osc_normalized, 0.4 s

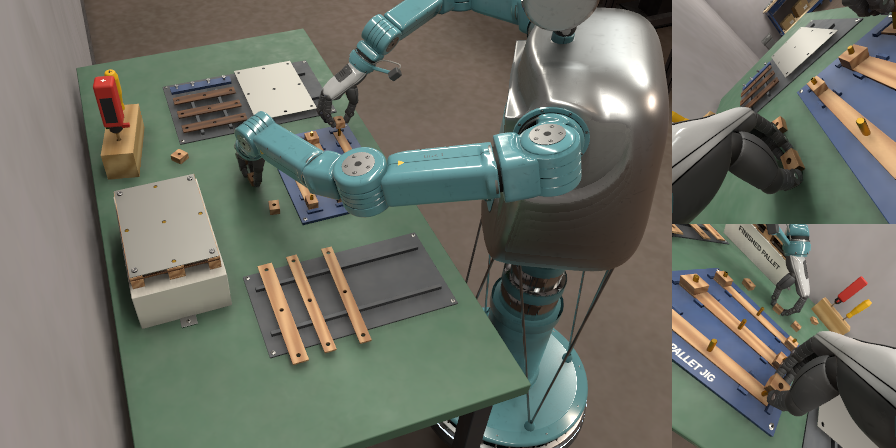R 514 -134 54, 0 0 -100, 82 57 0, 17, tips 15 30 124, 20 63 125, 4 62 125. L 661 66 13, 0 0 -100, -66 75 0, 25, tips 15 -26 125, 21 -66 125, 4 -67 125. Base. Camera 181 1145 1016, 18 -69 -70, -97 -26 0

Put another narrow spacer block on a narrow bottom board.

[0.002, 0.000, -0.002, 0.000, 0.000, 0.000, 0.95, 0.007, -0.002, 0.001, 0.000, 0.000, 0.000, 0.000, 0.000, 0.000, -0.095, -0.013, 0.141, 0.000, 0.000, 0.000, 0.81, 0.004, -0.042, -0.012, -0.003, 0.029, -0.007, 0.006, 0.014, -0.004, 0.000, 0.000, 0.000]
